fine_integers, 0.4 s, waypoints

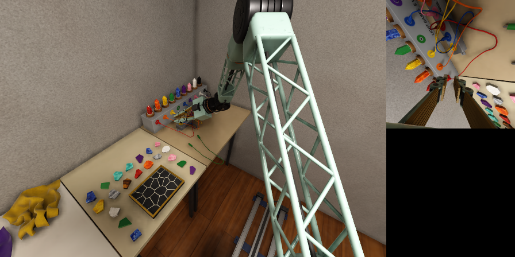R 926 279 146, 31 77 -56, -82 -8 -56, 22. Base. Head -2 40. Camera 65 207 774, 77 -3 -64, -4 -100 0
92595,27929,14643,-17916,12330,2550,2192,0,0,0,-361,6967

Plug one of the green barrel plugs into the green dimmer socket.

89789,26209,14550,-12938,17206,3537,2193,4,-3,3,-355,6969
